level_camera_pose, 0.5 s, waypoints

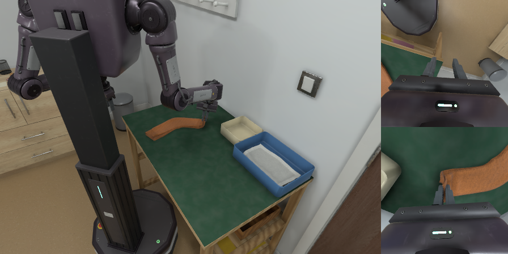R 85 758 1068, -11 99 3, -98 -11 15, 5. L -459 705 1112, 2 100 8, -73 -4 68, 41. Base. Camera 803, 0 61 79, 100 -1 0
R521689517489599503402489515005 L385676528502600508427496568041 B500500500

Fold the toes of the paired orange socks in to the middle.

R517687517493600503401492511000
